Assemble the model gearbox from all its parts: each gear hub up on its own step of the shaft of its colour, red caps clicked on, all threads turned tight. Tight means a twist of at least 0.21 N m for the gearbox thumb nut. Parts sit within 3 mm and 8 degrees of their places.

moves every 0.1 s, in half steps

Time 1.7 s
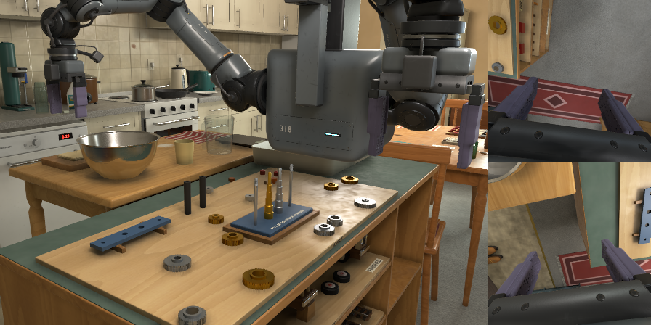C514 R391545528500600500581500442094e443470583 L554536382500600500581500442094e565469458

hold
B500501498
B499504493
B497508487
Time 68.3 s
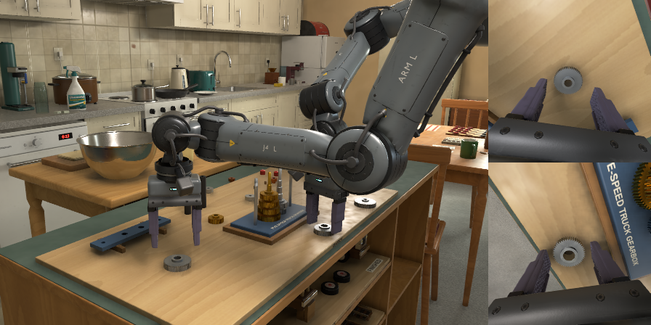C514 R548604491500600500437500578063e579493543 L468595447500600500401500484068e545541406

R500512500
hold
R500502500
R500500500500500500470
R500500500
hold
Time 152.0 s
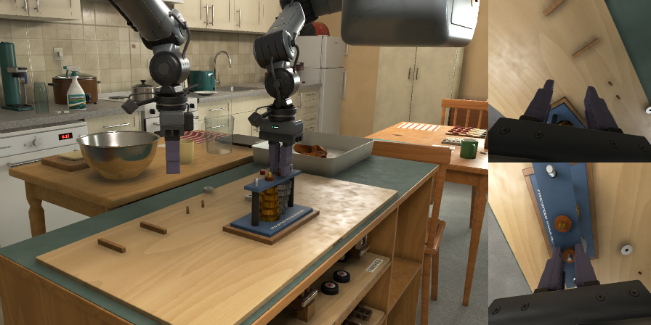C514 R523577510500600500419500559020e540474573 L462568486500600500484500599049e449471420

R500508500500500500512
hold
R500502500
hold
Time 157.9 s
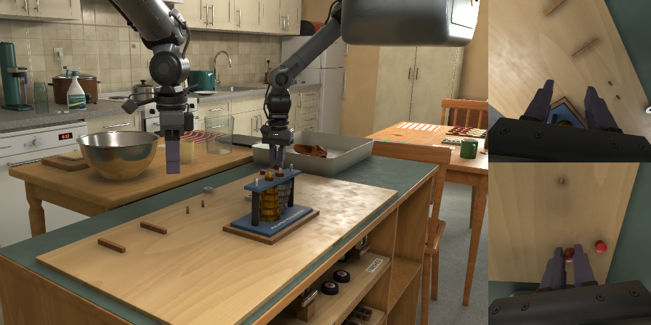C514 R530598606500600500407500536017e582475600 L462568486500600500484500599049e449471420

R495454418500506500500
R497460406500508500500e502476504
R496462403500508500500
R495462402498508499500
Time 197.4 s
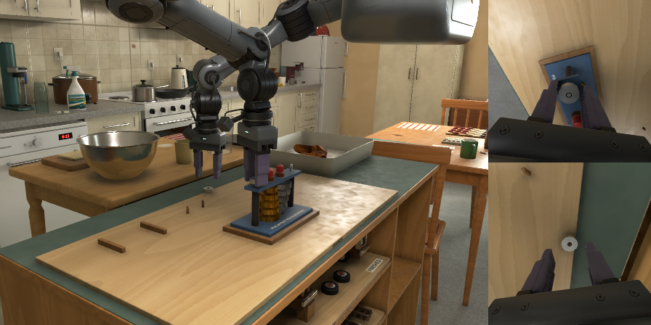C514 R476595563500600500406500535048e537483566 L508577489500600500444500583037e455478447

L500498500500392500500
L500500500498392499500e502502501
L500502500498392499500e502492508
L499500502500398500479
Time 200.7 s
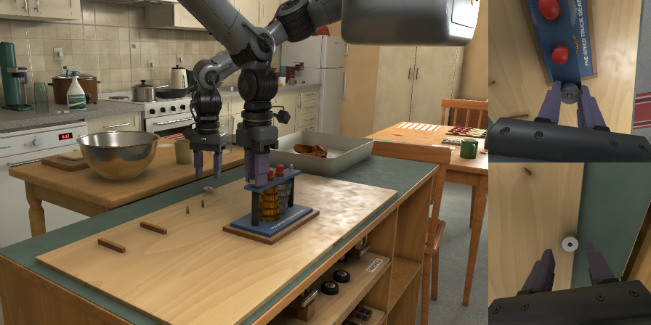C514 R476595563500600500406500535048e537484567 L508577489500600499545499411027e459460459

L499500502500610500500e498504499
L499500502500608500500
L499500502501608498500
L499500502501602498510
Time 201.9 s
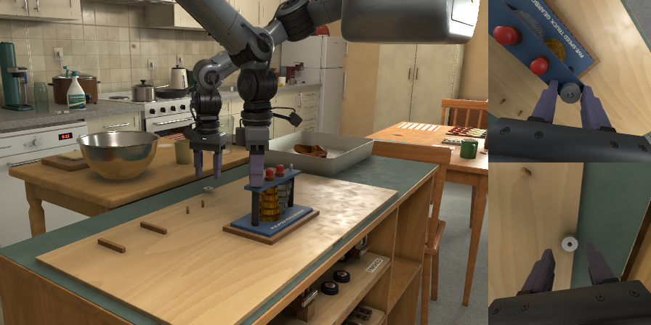C514 R476595563500600500406500535048e537483566 L508577489501600500512500401037e459461458

L500500500500392500500e496522486
L500500500500392500500
L502500501499392502500
L500500500499390502500
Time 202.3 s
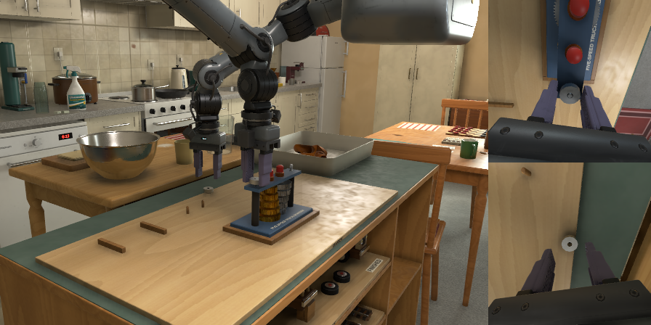C514 R476595563500600500406500535048e537484566 L508577489500600499581499442037e457466455

L500500500500390500500
L500500500500392500500
L500500500500392500500e498520487
L500502500500390500500
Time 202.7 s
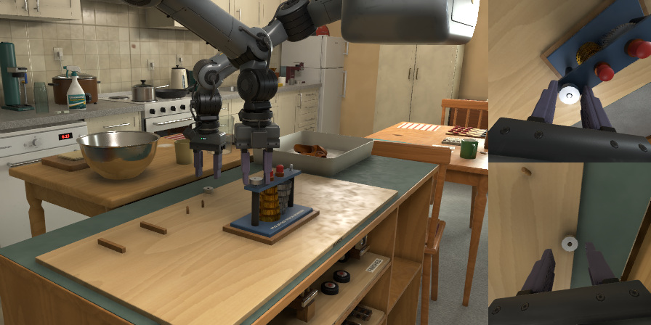C514 R476595563500600500406500535048e537484566 L508577489501600500598499521037e456472451

L500500500499390502500
L500500500499392502500
L502500501500392500500
L500500500500392500500e500518488
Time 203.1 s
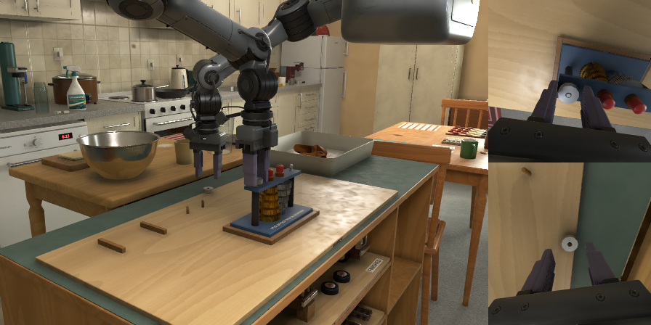C514 R476595563500600500406500535048e537484566 L508577489501600500550500587037e456478448

L498500499499392502500
L500500500500390500500e501496503
L501502498500390500500
L500500500499392502500e499508497
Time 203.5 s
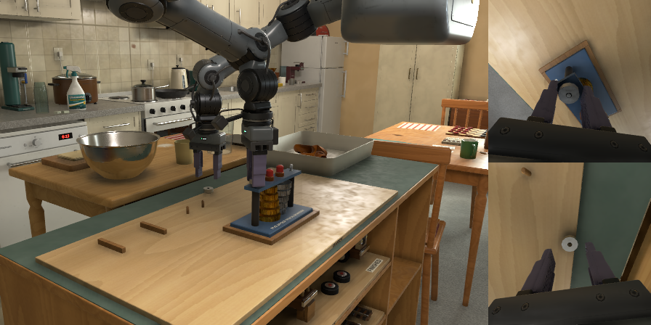C514 R476595563500600500406500535048e537484566 L508577489500600500479500598037e456479447

L502500501500392500500e501494505
L499500502500392500500e498490503
L498500499500392500500
L501500498500390500500e501496503
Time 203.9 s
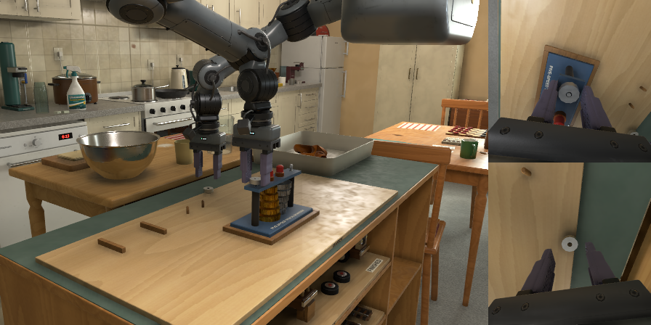C514 R476595563500600500406500535048e537484566 L508577489500600500409500541037e456480447

L501500498500390500500
L499500502500398500479e501506498
L500500500498436499500
L500500500500476500500
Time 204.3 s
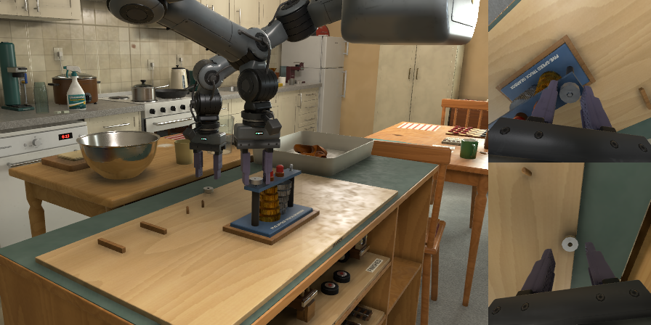C514 R476595563500600500406500535048e537484566 L508577489500600500402500482033e456479447

L500500500
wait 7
L503500499
hold
hold
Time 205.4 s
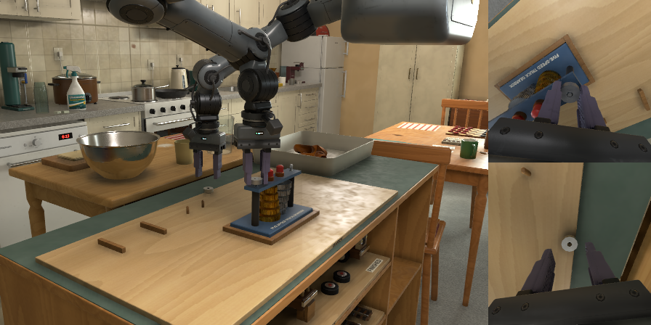C514 R476595563500600500406500535048e537484566 L508577489500600500402500481027e456480447

L503500499500544500500
L503500499500586500500
L501500498498600499500
L501500498498602499500e501476514
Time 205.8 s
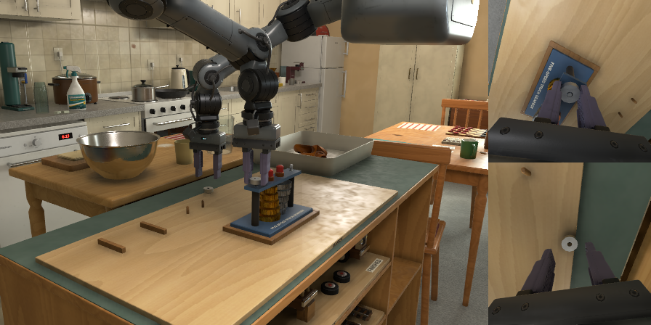C514 R476595563500600500406500535048e537484566 L508577489500600500405500532027e456478448

L501500498500602500500
L500500500500602500500
L500500500500602500500e503476515
L500500500500600500500
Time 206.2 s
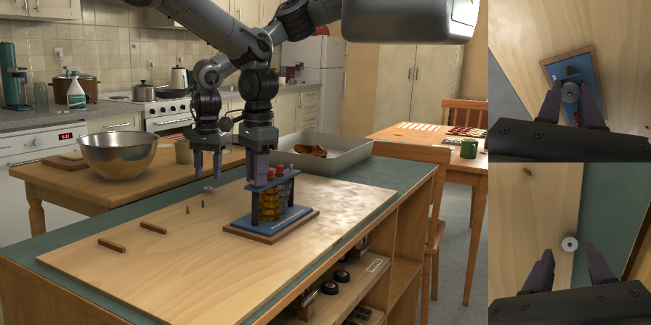C514 R476595563500600500406500535048e537484566 L508577489500600500455500589027e456472451

L500500500500600500500
L500500500500602500500e506476517
L499500502500602500500
L499500502500602500500
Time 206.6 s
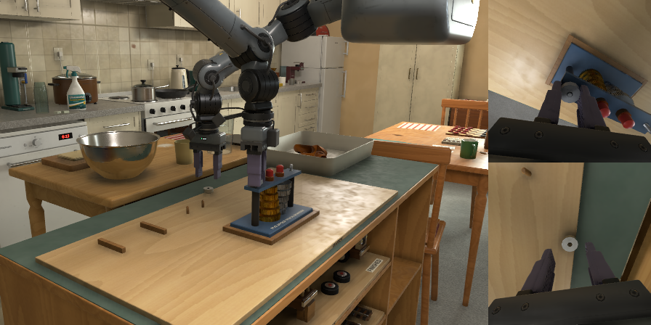C514 R476595563500600500406500535048e537484566 L508577489500600500540500592027e457467454

L499500502500602500500e508474518
L499500502500602500500
L501500503500602500500
L501500503500602500500
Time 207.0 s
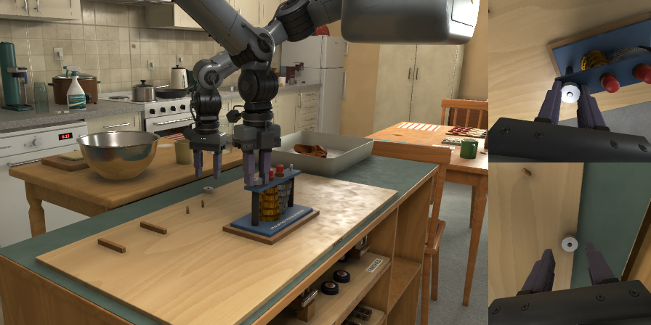C514 R476595563500600500406500535048e537484566 L508577489500600500593500537027e458462458

Re500500500 L501500503500602500500e502498504
L501500503500600500500
L502500504500600500500e500500504
L502500504500602500500e500504500
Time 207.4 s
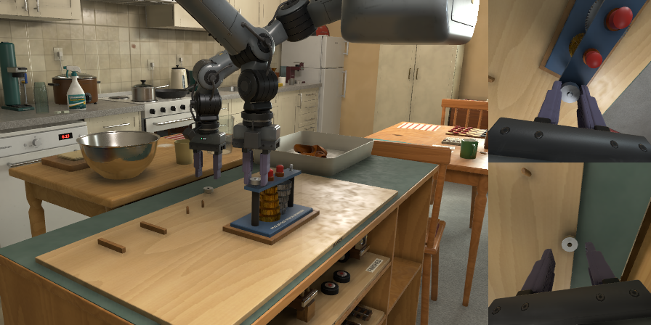C514 R476595563500600500406500535048e537484566 L508577489500600500592500461027e459461459

L502500504500602500500
L502500504500602500500e499502502
L502500504500602500500
Re498500499 L503500502501602498500e500502500
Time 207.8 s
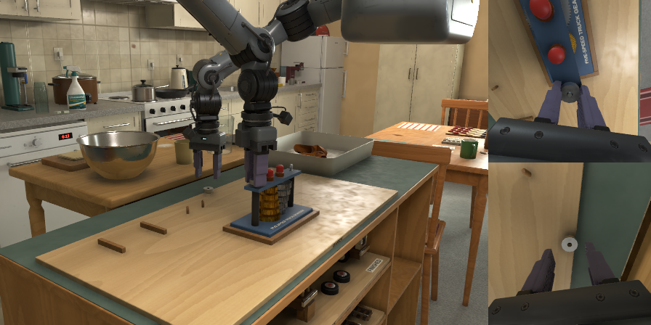C514 R476595563500600500406500535048e537483566 L508577489500600500538500408027e459461459

Re500498500 L503500502501602498500e499506497
L503500502501602498500
L503500502501602498500
L504500500500594500510
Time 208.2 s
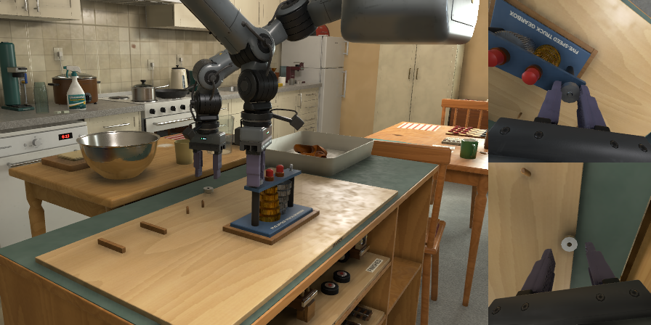C514 R476595563500600500406500535048e537483566 L508577489500600500463500407027e460459460

L504500500498558499500
hold
L504500500501502498500
hold
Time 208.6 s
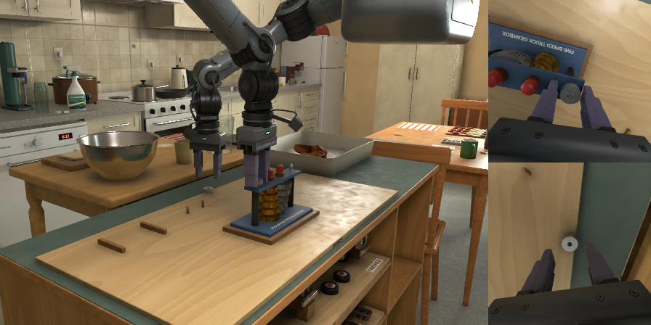C514 R476595563500600500406500535048e537483566 L509577489500600500447500415037e461457462

hold
L499500502500492500500
L500500500500454500500
L500500500498412499500
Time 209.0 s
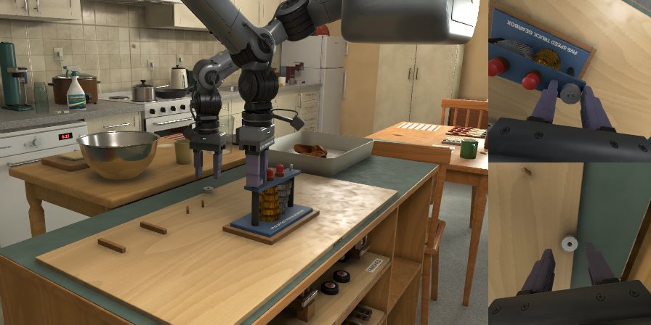C514 R476595563500600500406500535048e537483566 L509577489500600500470500405037e460458461

L498500499498394499500
L498500499499392502500
L500500500499392502500
L502502501500390500500e493524484
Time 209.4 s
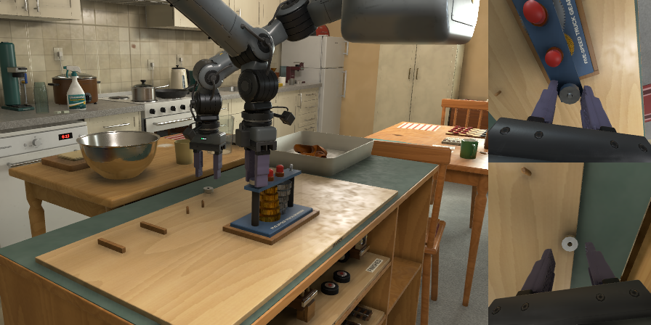C514 R476595563500600500406500535048e537483566 L508577489500600499541499409037e458465456

L500500500500390500500
L500500500500392500500
L500500500499392502500
L500500500499392502500
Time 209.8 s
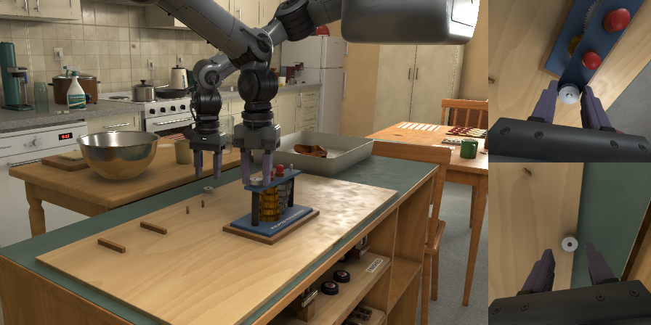C514 R476595563500600500406500535048e537483566 L508577489500600499598499479037e456470452

L500500500500390500500e500520488
L500500500500390500500
L500500500500392500500
L500502500499392502500
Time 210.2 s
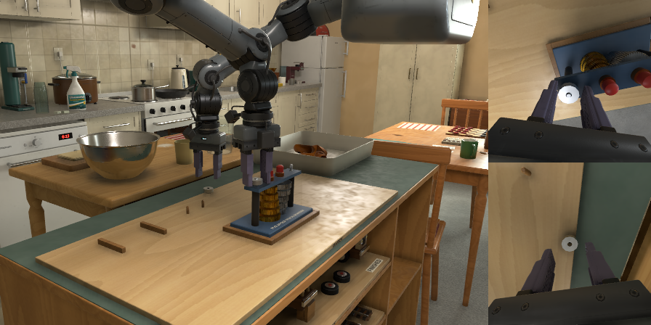C514 R476595563500600500406500535048e537483566 L508577489501600500587499550037e456475449

L500500500499390502500
L500500500500392500500e500518488
L500500500500392500500e499506495
L500500500500392500500e501492505
